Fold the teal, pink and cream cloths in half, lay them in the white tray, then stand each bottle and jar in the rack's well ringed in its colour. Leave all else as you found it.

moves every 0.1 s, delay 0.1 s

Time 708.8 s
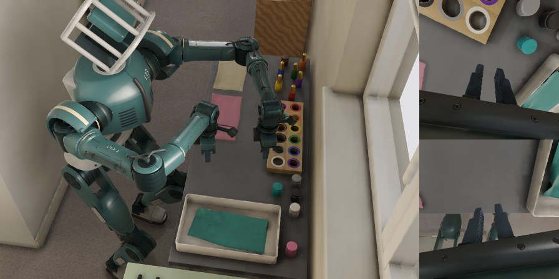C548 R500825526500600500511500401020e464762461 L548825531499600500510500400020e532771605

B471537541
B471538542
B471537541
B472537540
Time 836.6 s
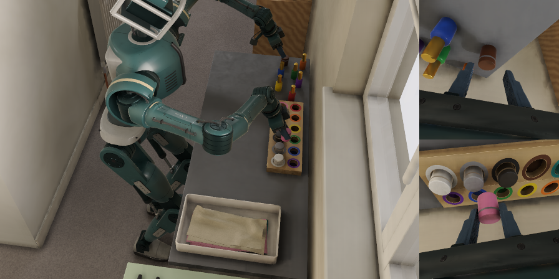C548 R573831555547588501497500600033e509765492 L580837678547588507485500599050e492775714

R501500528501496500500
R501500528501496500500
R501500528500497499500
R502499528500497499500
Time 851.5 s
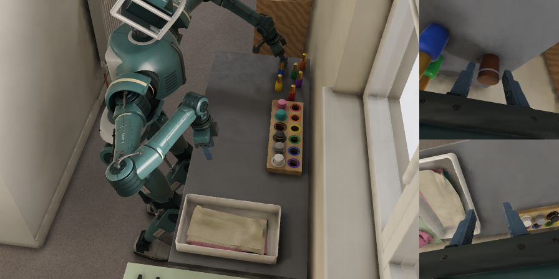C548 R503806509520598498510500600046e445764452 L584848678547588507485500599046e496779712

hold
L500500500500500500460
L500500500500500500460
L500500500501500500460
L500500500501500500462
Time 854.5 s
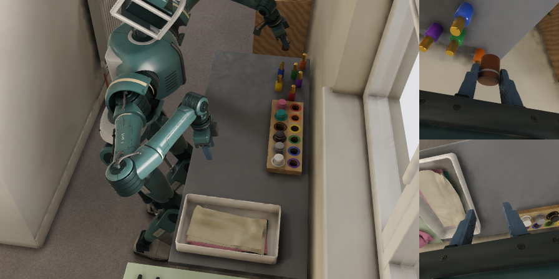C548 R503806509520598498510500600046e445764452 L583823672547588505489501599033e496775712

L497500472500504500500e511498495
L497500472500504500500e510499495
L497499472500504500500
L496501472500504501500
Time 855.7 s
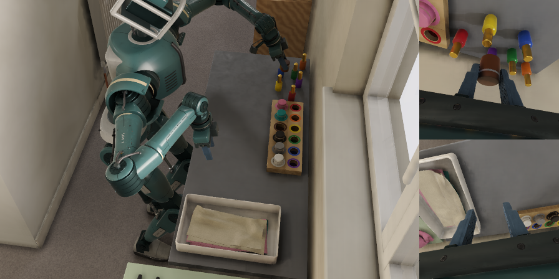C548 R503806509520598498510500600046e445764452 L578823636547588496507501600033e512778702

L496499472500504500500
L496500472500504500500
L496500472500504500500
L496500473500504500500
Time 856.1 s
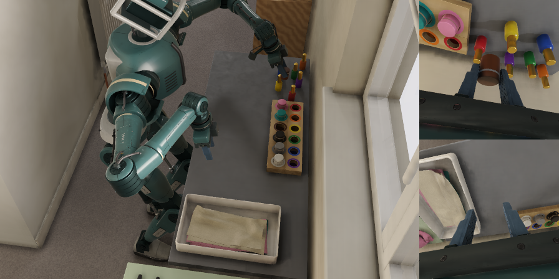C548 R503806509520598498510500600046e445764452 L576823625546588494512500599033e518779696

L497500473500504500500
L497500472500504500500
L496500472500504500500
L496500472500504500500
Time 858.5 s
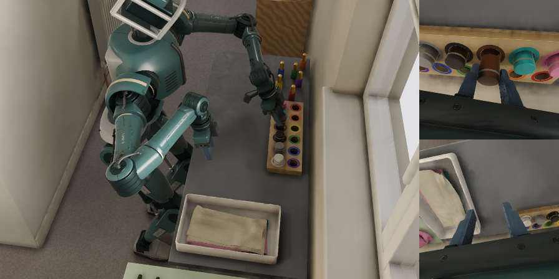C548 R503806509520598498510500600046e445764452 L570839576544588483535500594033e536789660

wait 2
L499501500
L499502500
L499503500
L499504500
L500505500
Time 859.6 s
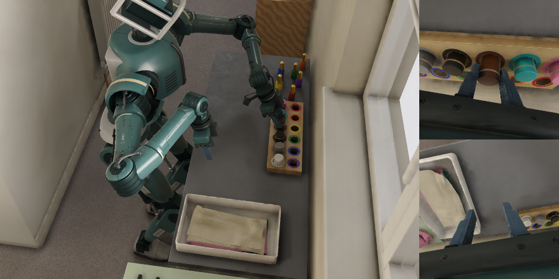C548 R503806509520598498510500600046e445764452 L569842576544588483535500594033e535791660

L500505500e500499500
L500505500
L500504500
L499506500
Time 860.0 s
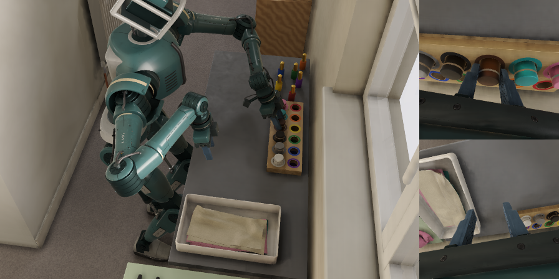C548 R503806509520598498510500600046e445764452 L569845576544588483535500594033e535791660

L500505500
L500505500
L500500500
hold
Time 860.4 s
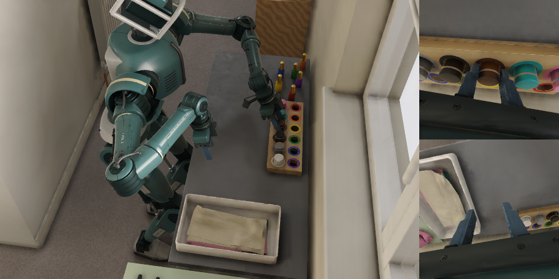C548 R503806509520598498510500600046e445764452 L569845576544588483535500594033e535792660

hold
hold
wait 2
L500500500500500500515
L500500500500500500509
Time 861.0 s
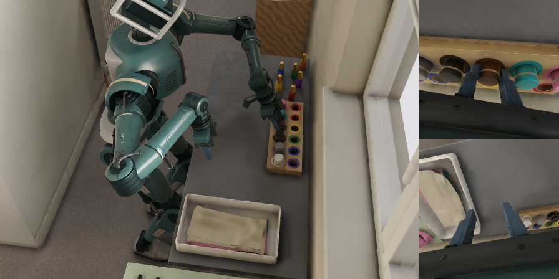C548 R503806509520598498510500600046e445764452 L569845576544588483535500594033e535792660

hold
hold
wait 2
L498492501500500500494
L495483503
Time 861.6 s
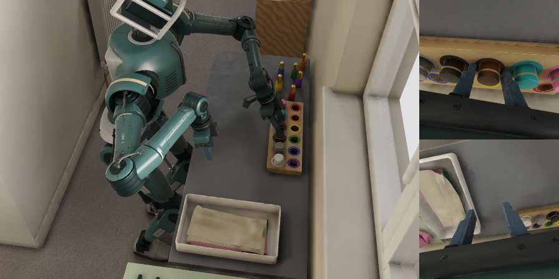C548 R503806509520598498510500600046e445764452 L569845576544588483535500594038e535791660

L493476512500499500500
L493475522500498500500
L495480532500497500500
L496486538500496501500
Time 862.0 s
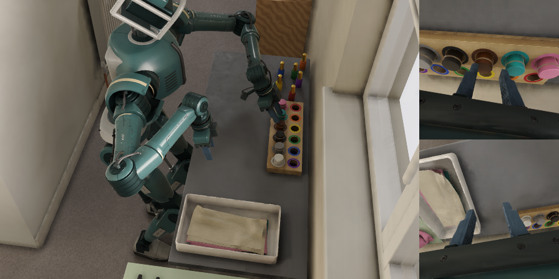C548 R503806509520598498510500600046e445764452 L566835583544588484534500594036e534787668

L497490540500496501500e487490535
L498491541500496500500e485488534
L499492541501496500500e482492535
L500493542501497500500e479493535
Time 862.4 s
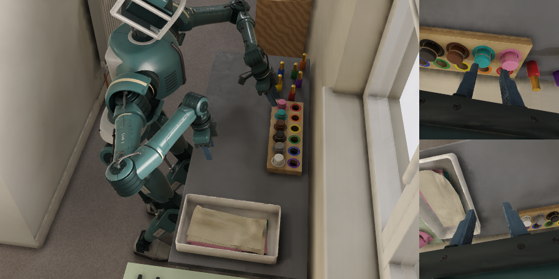C548 R503806509520598498510500600046e445764452 L565831600545588486528500596036e527783683

L502495542500497500500
L504497542500497500500
L504499542500497500500
L505499542500497500500
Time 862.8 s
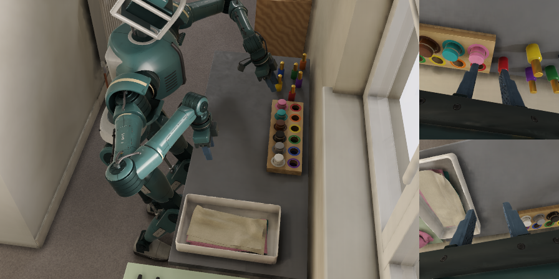C548 R503806509520598498510500600046e445764452 L566829618546588489524500597036e516781697

L504498542500497500500
L504500540500497501500
L505505529500498500500
L506510516
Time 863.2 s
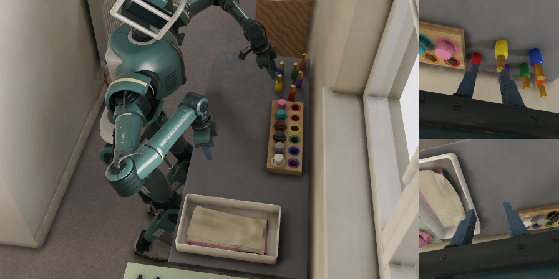C548 R503806509520598498510500600046e445764452 L568829635546588490520500598036e506779706

L504508506501499500500
hold
hold
hold
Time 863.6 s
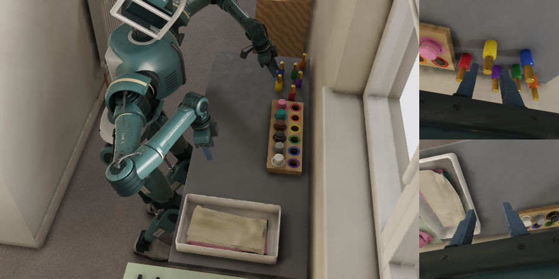C548 R503806509520598498510500600046e445764452 L569831637546588491519500598036e505779706

L501502500
L503505499
L504508499
L505509499
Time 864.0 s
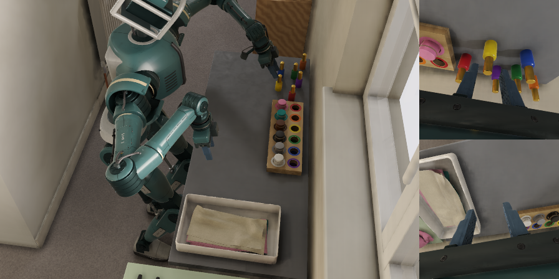C548 R503806509520598498510500600046e445764452 L570833637546588491519500598036e506780706

L506509498
L506510498
L505510499
L505510500e503500498
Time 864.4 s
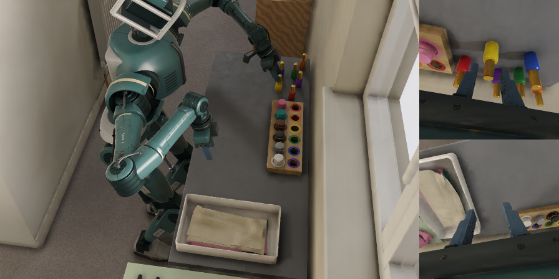C548 R503806509520598498510500600046e445764452 L573837636546588491519500598036e508781704

L504508499
L503505499
L501503499
hold
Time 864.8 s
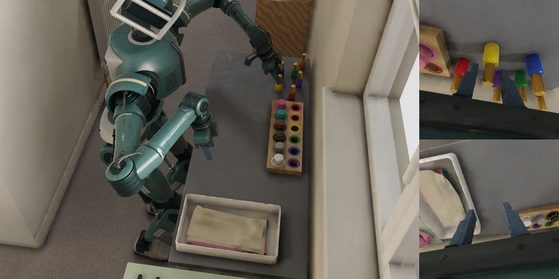C548 R503806509520598498510500600046e445764452 L574840636546588491519500598036e509781704

hold
hold
L500500500500500500464
hold
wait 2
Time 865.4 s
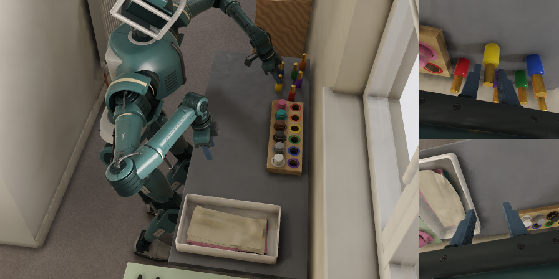C548 R503806509520598498510500600046e445764452 L574840636546588491519500598018e509781704

hold
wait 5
L500499500
L500498500
L500497500
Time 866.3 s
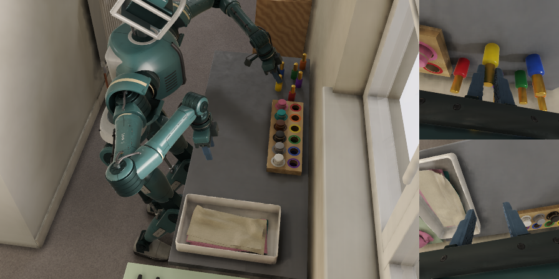C548 R503806509520598498510500600046e445764452 L574840636546588491519500598016e509781704

L500496500
L500495500
L500494500
L500492500
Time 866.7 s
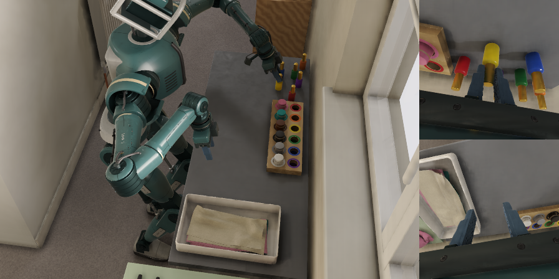C548 R503806509520598498510500600046e445764452 L574838636546588491519500598016e509781704

L500491500
L500488500
L500486500
L500481500
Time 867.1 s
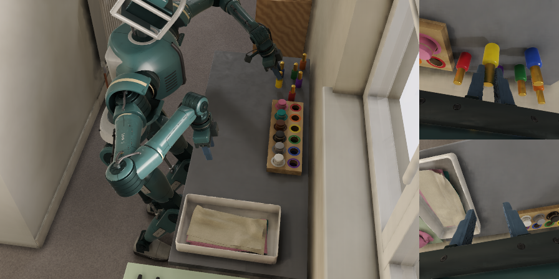C548 R503806509520598498510500600046e445764452 L574834636546588491519500598016e508780704

L500475500
L500472500499500500500
L500473499
L501475494500501500500
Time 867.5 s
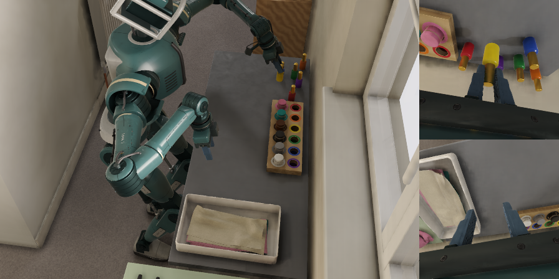C548 R503806509520598498510500600046e445764452 L574823636546588491519501598016e508777705

L502479488500502500500
L503487481500503500500
L504494475500504500500e517496486
L504499472500504500500
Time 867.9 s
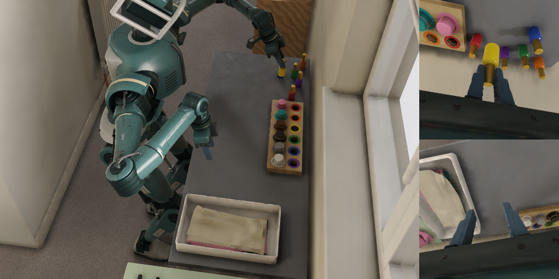C548 R503806509520598498510500600046e445764452 L575816632546588490521500598016e512776702

L504500472500504500500
L504501472500505500500
L505500472500505499500
L504500472500505499500
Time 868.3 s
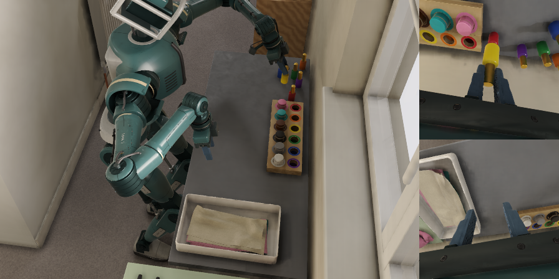C548 R503806509520598498510500600046e445764452 L577816618545588486529500596016e521776693

L504500473500504500500
L504500473500504500500
L504499472500504500500
L504499472500505500500
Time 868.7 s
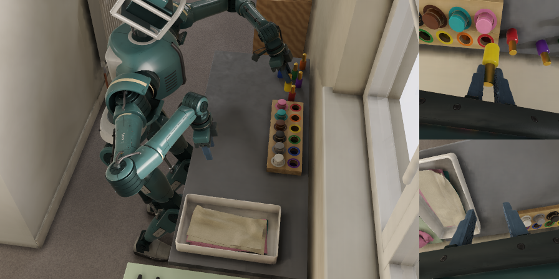C548 R503806509520598498510500600046e445764452 L578816606544588484535500594016e528776684

L504500473500505500500
L504500473499504500500
L504500472499504500500e511496478
L504500472500505499500e510498478
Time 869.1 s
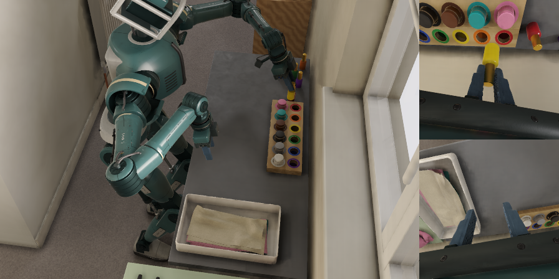C548 R503806509520598498510500600046e445764452 L580816595543588480540501591016e533776675

L504499472500505499500e509500478
L503500473500504500500e509500476
L504500473500504500500e508500476
L504502473500505500500e507499477
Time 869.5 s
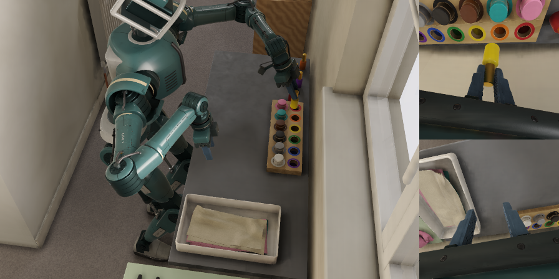C548 R503806509520598498510500600046e445764452 L582816584542588478546500589016e536776667

L504505475499505500500e505500481
L502514483e503506486
L501522492e501511492
L500527497
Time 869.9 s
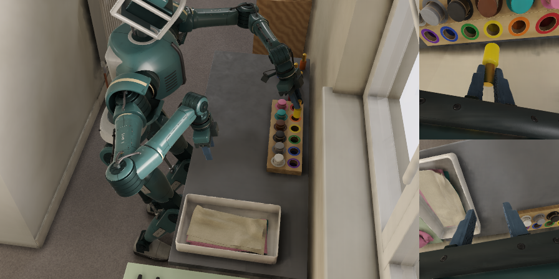C548 R503806509520598498510500600046e445764452 L583820574540588476551501586016e538778659

L501526500500500499500
L500522501
L500516501
L500508500
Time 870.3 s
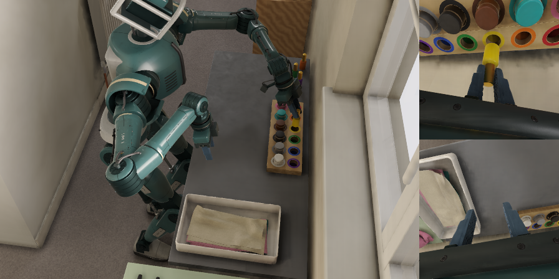C548 R503806509520598498510500600046e445764452 L583830574541588475551500586016e537783659

hold
hold
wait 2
L500501500
L500503500
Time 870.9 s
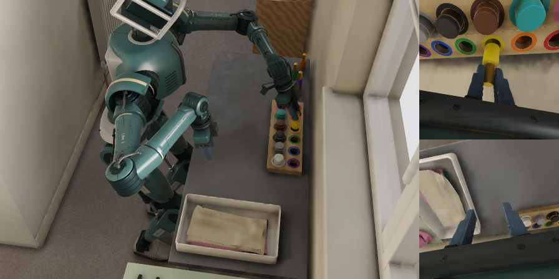C548 R503806509520598498510500600046e445764452 L583831574541588475551500586016e537784659

L500504500
L500504500
L500505500
L500505500
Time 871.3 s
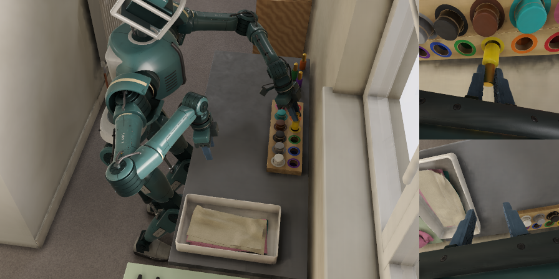C548 R503806509520598498510500600046e445764452 L583833574541588475551500586016e537785659

L500505500
L500505500
L500506500
L500505500
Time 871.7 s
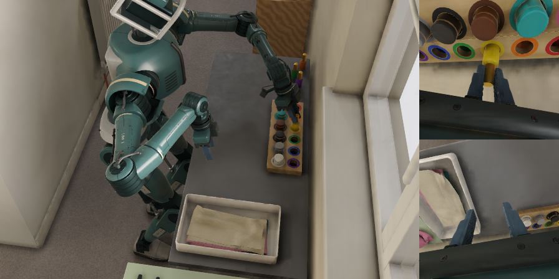C548 R503806509520598498510500600046e445764452 L583835574541588475551500586016e537786658

L500505500
L500505500
L500505500
L500505500
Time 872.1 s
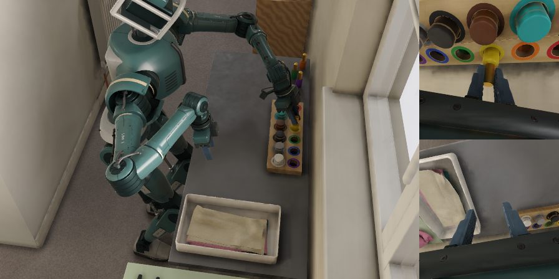C548 R503806509520598498510500600046e445764452 L583838574541588475551500586016e537787658

L500500500
hold
hold
hold
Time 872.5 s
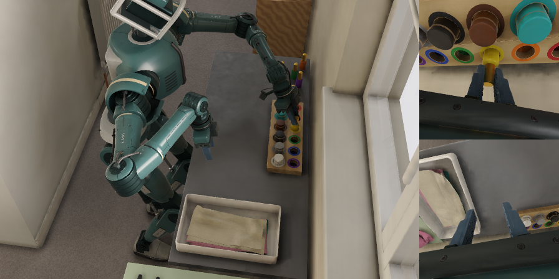C548 R503806509520598498510500600046e445764452 L583838574541588475551500586016e537787658

hold
hold
L500500500500500500520
hold
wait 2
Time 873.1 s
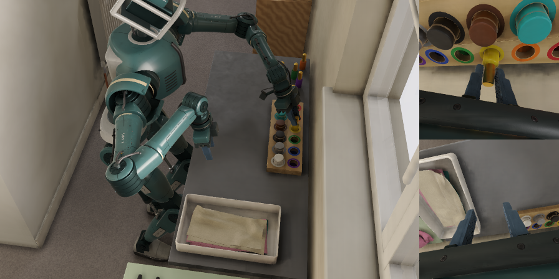C548 R503806509520598498510500600046e445764452 L583838574541588475551500586030e537787658

hold
hold
L496494502
L491487504
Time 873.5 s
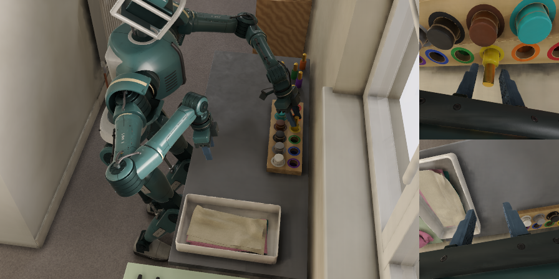C548 R503806509520598498510500600046e445764452 L582837574541588475551500586036e537787659

L486478506
L482475510
L485480520500497501500
L490487529500495501500
